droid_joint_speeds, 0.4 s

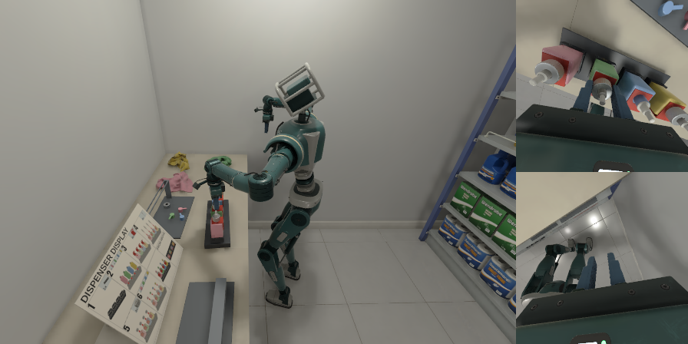R joints 126 80 -109 126 -76 100 35, 332 -333 281, 0 0 -100, 18 -98 0, 22. L joints 61 97 -69 125 -91 81 68, 305 412 160, 0 -1 -100, 63 -78 1, 33. Torso joints 441. Base. Camera -207 1205 883, 31 -81 -50, -93 -38 4

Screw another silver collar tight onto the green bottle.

[0.00, 0.00, 0.00, 0.00, 0.00, 0.00, 0.00, 0.80, 0.07, -0.01, -0.07, 0.01, -0.02, 0.02, -1.88, 0.74, 0.000, 0.000, 0.000, 0.000]
